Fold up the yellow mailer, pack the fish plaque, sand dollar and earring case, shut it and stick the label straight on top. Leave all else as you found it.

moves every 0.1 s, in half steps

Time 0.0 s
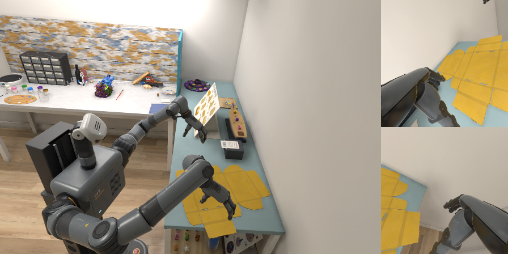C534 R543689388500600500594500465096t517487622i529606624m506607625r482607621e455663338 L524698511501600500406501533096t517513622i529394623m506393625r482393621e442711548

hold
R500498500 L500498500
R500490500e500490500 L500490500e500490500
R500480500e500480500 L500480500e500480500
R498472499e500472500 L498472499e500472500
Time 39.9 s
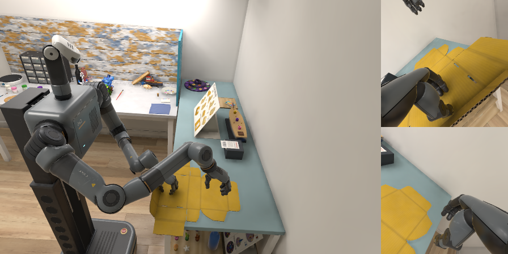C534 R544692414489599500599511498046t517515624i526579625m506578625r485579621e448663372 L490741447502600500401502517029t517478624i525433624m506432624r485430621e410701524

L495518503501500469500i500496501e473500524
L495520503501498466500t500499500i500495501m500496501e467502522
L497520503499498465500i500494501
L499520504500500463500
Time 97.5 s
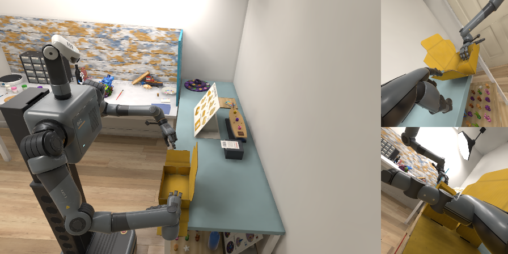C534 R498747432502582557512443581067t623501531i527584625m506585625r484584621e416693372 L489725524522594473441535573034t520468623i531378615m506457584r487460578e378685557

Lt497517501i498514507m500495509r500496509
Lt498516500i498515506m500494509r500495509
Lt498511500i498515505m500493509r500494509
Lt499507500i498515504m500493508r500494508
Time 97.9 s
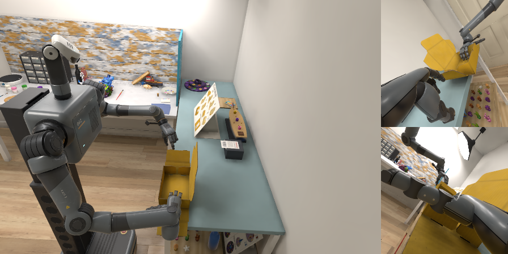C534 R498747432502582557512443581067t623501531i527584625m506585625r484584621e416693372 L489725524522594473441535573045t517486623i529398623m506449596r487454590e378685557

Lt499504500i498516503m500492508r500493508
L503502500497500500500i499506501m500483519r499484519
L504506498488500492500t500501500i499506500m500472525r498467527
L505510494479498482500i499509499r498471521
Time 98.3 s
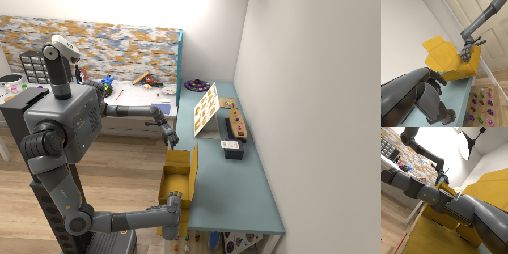C534 R498747432502582557512443581067t623501531i527584625m506585625r484584621e416693372 L489725523526591467443542571054t517488623i527411625m506425621r485428617e377686556

L505510494476498479500t500498500i500501500m500488507
L505512494476498479500t501486499i500504501m500501501
L507514492474498478500t500499500i500501500m500499500
L505514491473500479500t500504500i500505499
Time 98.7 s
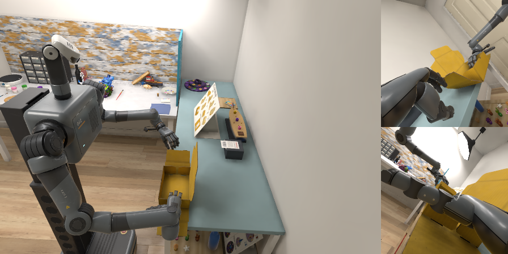C534 R498747432502582557512443581067t623501531i527584625m506585625r484584621e416693372 L490727521540577451451563559049t517483623i527416625m506419624r484418621e375692547

L507512492473500479500
L508514491476500479500i500502500
L511524478485502487500
L518526465491504495500
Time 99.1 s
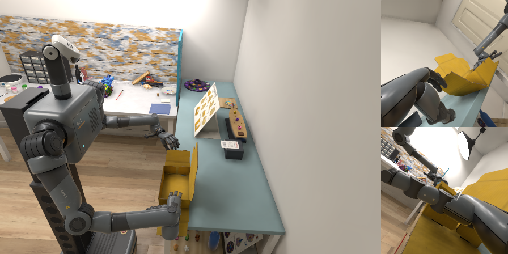C534 R498747432503582557512443581067t623501531i527584625m506585625r484584621e416693372 L492731516548564440460577549053t517488623i527418625m506418624r484418621e378697539

L518512455493508496500
L518494449493512496500
L515476447493514496500
L512466444494514495500
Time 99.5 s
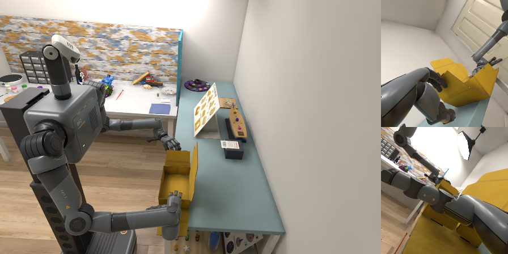C534 R498747432502582557512443581067t623501531i527584625m506585625r484584621e416693372 L495729506545559433466581548053t517488623i527419625m506418624r484418621e384699536

L510468440494516495500
L510476437494518498500i500499500
L511484435497520500500
L511490435503522503500e537500509
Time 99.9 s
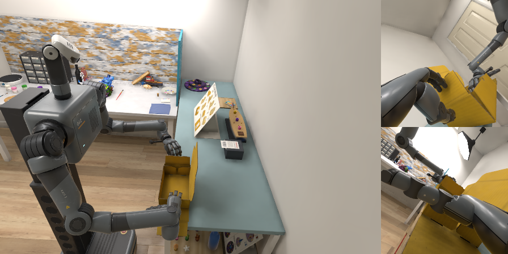C534 R498747432503582557512443581067t623501531i527584625m506585625r484584621e416693372 L496722491535556425476583550053t517488623i527419625m506418624r484418621e389700534

L512498447512526505500
L513504458520528507500
L515508468525526508500
L512510474527524508500i500498500
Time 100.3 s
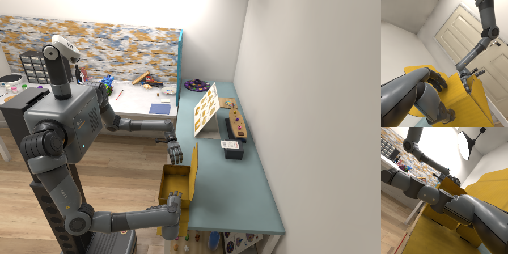C534 R498747432503582557512443581067t623501531i527584625m506585625r484584621e416693372 L498723482518568429483573566053t517488623i527419625m506418624r484418621e400698539

L510512480530520508500
L510514482533516508500
L509514487536514508500
L509516489536514505500
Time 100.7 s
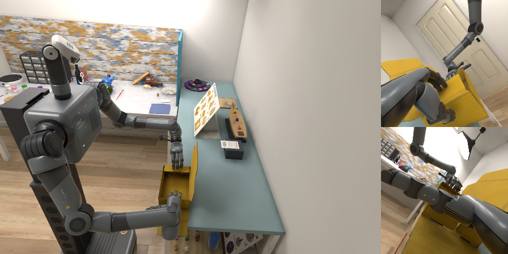C534 R498747432503582557512443581067t623501531i527584625m506585625r484584621e416693372 L498726480507583445489556582054t517488623i527417625m506418624r484418621e409694544

L509518492536514505500i500501500
L508518494533512505500
L508512497521506503500
L504506498507502501500m500500501
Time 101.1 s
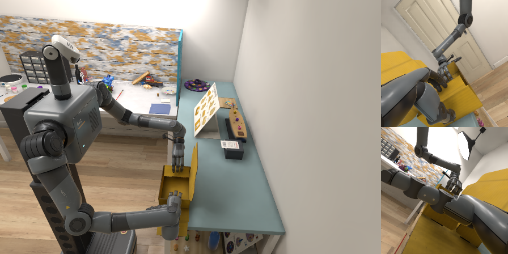C534 R498747432503582557512443581067t623501531i527584625m506585625r484584621e416693372 L500729479501593464495536593054t517488623i527418625m506417624r484418621e417691545

Lm500501501
hold
hold
L511508496510506501500t500497500i500503500m500501500r500503500
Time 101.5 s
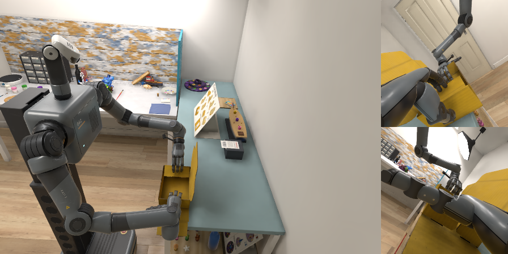C534 R498747432503582557512443581067t623501531i527584625m506585625r484584621e416693372 L500729479501594465496535594054t517488623i527418625m506417625r484418621e417691545

L517512493520512502500t500491500i499508500r501508500
L515514495526508501500t500488500i499512500r501512500
L507514498527504500500t500489500i500501500r501512500
L504514501526500501500t500491500i500497500r500499500
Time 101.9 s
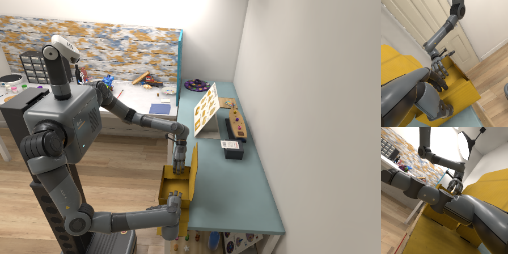C534 R498747432503582557512443581067t623501531i527584625m506585626r484584621e416693372 L501732479499599483501517599039t517476624i526424625m506418625r485427622e423688545

L503514503523500501500t500498499i500505499m500502499r500502499
L503516503520500502500t500499499
L503516503517500502500t500498499i499508499m500503499r500501500
L503508508518504500500t500498500m500502500r500501500
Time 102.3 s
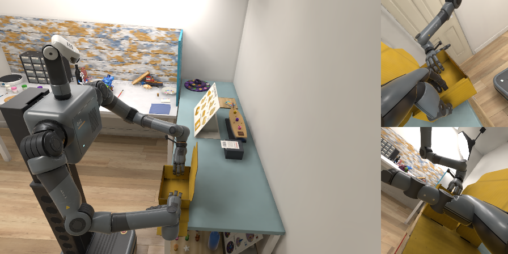C534 R498747432503582557512443581067t623501531i527584625m506585625r484584621e416693372 L501734480499600497502503600033t517474623i526428624m506421624r485427621e426687545

L505500512520506499500
L505500510513504501500t500499500i500504500m500502501
Lt500499500i500506500
Lm500502500
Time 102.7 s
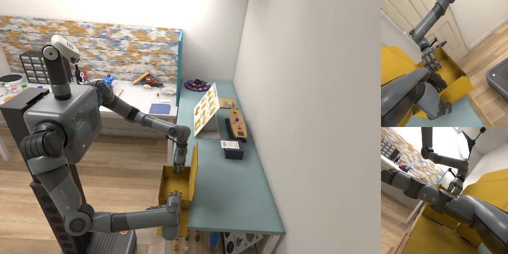C534 R498747432503582557512443581067t623501531i527584625m506585625r484584621e416693372 L502734481499600505504495600031t517472623i526427625m506423625r485427621e429685545

Lt500498500i499507499
Lt500498500i499507499m500502500
Lt500498500m500502500
Li499507499
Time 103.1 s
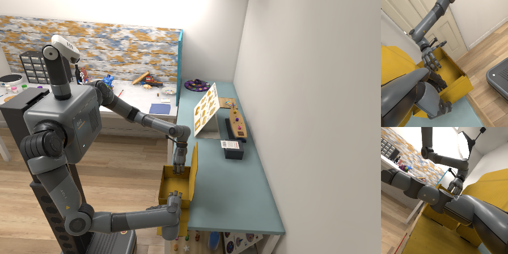C534 R498747432503582557512443581067t623501531i527584625m506585625r484584621e416693372 L502734481499600505504495600027t517470623i526428625m506425624r485428621e429685545

R503502500500500500500 Lt500498500i499508499m500501500
Lm500501500
R503504503m500499498 Lm500502500
Lt500496499i500506499r500501500
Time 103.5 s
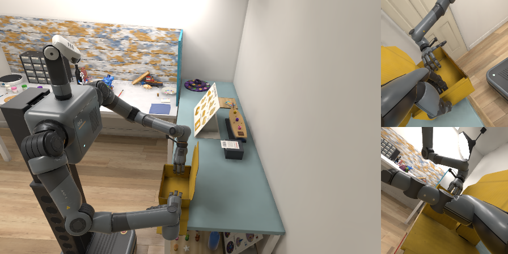C534 R498747432503582557511443582066t623501531i527584625m506583625r484584621e415693372 L502734482499600505504495600024t517470623i525432625m506427624r485428621e428685545

Rm500501497r500501500 Lt500495499m500502500
R497508500500502503500m500501500 Lt501493498i499507498m500502499
R494520500500504503500 L498500499t501492498i499508498m500502499r500501500
R493528499499504504500 L498498499500502497500t501491498m500502500
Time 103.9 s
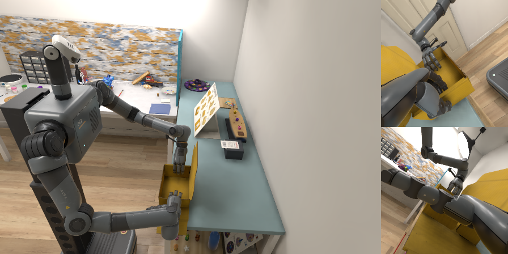C534 R498747432504582557512443581067t623501531i527584625m506584624r484584621e415693372 L502734482500600505504495600021t517469623i525433625m506429624r485429621e428685545

Li499508498m500502500r500501500
R493526499m500498501r500499500 L503502497500500500500t501490497i499508498r500501500
Rm500496502 L503502497t502488497i499509498m500502500r500502500
Rm500494502r500498500 Lt502487496i499509498
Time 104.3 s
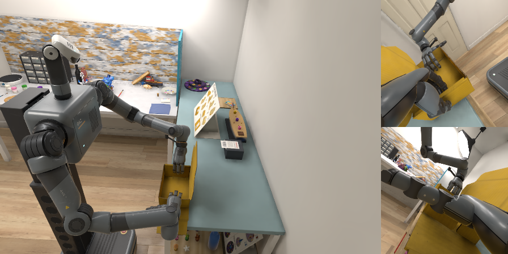C534 R498747432503582557513444582068t623501531i527584625m506586625r484584621e415693372 L502734482500600505504495600018t517468623i525435624m506431624r485431621e428685545

Rm500492502 Lt502485496i499509498m500502500r500502500
Rm500491500 Lt502484494i499510497m500503499r500502500
Lt502483494
Lt502482494i499511497r500502500
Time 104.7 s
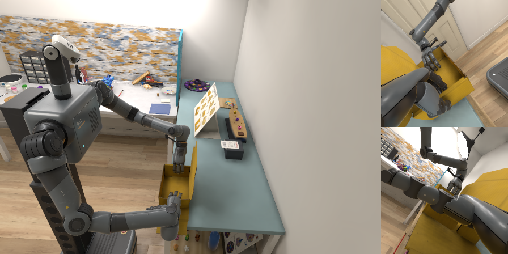C534 R498747432504582558513443581067t623501531i527584625m506585625r484583621e415693372 L501734482500600505504495600016t517467623i525436625m506434623r486433621e428685545

Lt503481494i499512497m500502500r500502500
Lt503480493i499513496r500502499
Lr500502499
Lt503478491i499514495m500502499r500502500
L504502495
Lt503476491i499514495
Lt504476490i499515495r500502500
Lt504475490m500502499r500503499
L503500497t504474489i499516495m500503499
L503498497t504473488
L503496497t504472488i499517494
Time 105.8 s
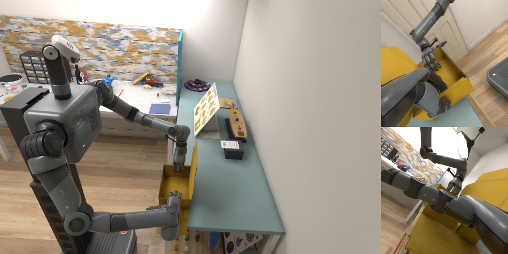C534 R498747432504582558513442581067t623501531i527584625m506585625r484583621e415693372 L502734482500600505504495600014t517466623i525436625m506435623r486437620e428685545

L503494497
L503494497t505471487i499519493m500504499
Lt505470486r500503499
hold
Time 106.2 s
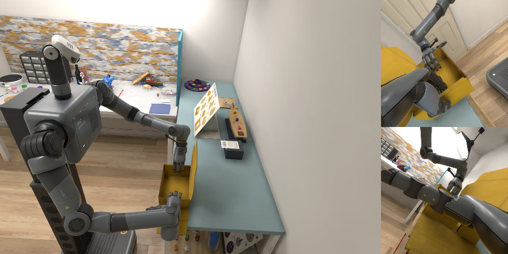C534 R498747432504582558512442581067t623501531i527584625m506585625r484583621e415693372 L501733482500600505504495600014t517466623i525436625m506435623r486436620e428685546

Lt505468485i498520492m500504498
hold
L504500495
L502504494t506468484m500504498r500504499
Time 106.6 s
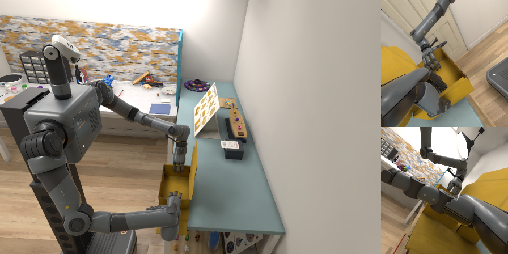C534 R498747432504582558513442581067t623501531i527584625m506585625r484583621e415693372 L502734482500600505504495600013t517466623i525436625m506436623r486437620e428685546

L502504494
L502502494
hold
hold
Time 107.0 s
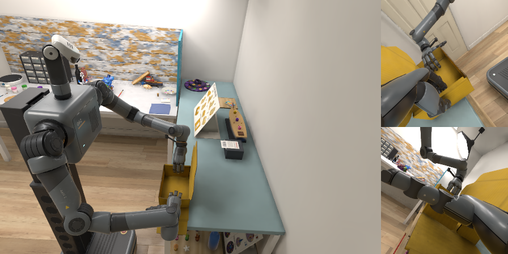C534 R498747432504582558513442581067t623501531i527584625m506584625r484583621e415693372 L501734482500600505504495600013t517465623i525437625m506436622r486437620e428685545

L502500494
L502498494
L503494497
L503492497
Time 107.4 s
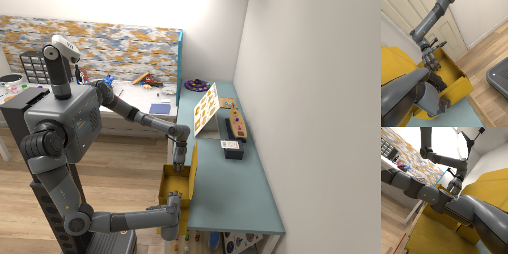C534 R498747432504582558512442581067t623501531i527584625m506585625r484583621e415693372 L501733482500600505504495600011t517465622i525437624m506436622r486437620e428685546

L504492495
hold
hold
hold
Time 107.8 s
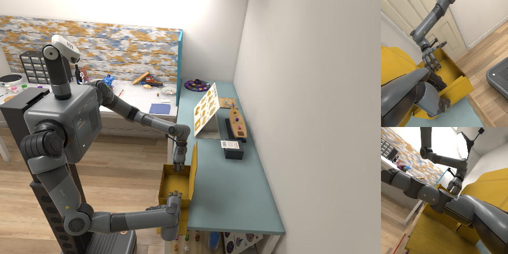C534 R498747432504581558512442581067t623501531i527584625m506585625r484583621e415693372 L501733482500600505504495600010t517464622i525438624m506437622r486438620e428685546

hold
hold
hold
Lm500502500r500503499
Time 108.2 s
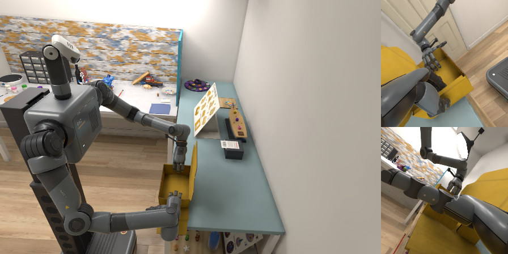C534 R498747432504581558512442580067t623501531i527584625m506585625r484583621e415693372 L501733482500600505504495600008t517463622i525439624m506438622r486439620e428685546

Li499517494
hold
Li499516494
hold
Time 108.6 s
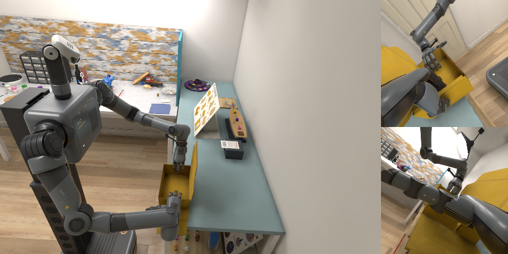C534 R498747432504581558512442580067t623501531i527584625m506585625r484583621e415693372 L501733483500600505504495600007t517463622i525440624m506438622r486439619e428685546

L504502493
L502508491
Lt506469484i499518493m500504499
hold
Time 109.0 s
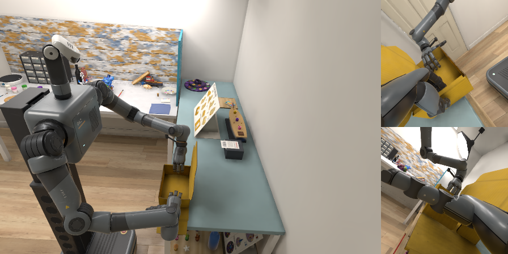C534 R498747432504582558512442581067t623501531i527584625m506584625r484583621e415693372 L501734483500600505504495600005t517463622i525441624m506440622r486440619e428685546

hold
Lt506469485i499515494r500501500
L502496489
L504494490
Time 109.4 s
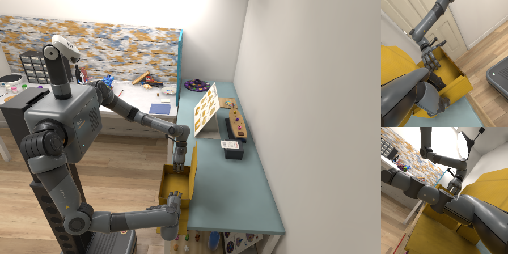C534 R498747432504582558512442581067t623501531i527584625m506584625r484583621e415693372 L501734483500600506504494600004t517462622i525442624m506440622r486440619e428685546

L504492490
L502490491m500503499
L502490491r500502500
Li499517493
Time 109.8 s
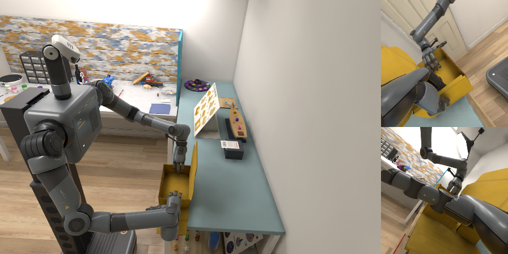C534 R498747432504581558512442580067t623501531i527584625m506585625r484583621e415693372 L501733483500600506504494600004t517461622i525441624m506440622r486440620e428685546

Rm500498499r500502500
Rm500497499r500503500
Rm500495498r500504500 Lt506472486i499516494r500503499
Rm500493499 L504504490503500500500t505478490i499512496m500501499r500502499
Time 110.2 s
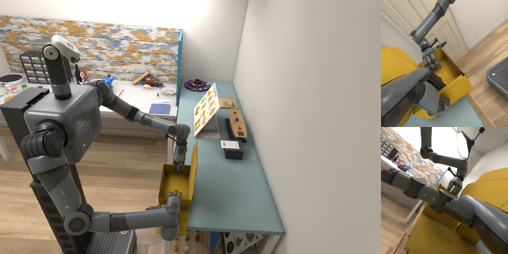C534 R498747432503582557513443581067t623501531i527584625m506586623r484586621e415693372 L501733483500600506504494600004t517461622i525441624m506440622r486441620e428685546

Rm500491500r500501500 L504510490506500500500t504482493i499509497m500499500
Rm500491502r500497500 L502512491506500500500t504485494i500507497r500501500
L502512491507500501500t503486495i500506498m500499501r500500501
Rm500500501r500497500 L502516491507500501500t503488496i500505498m500498501
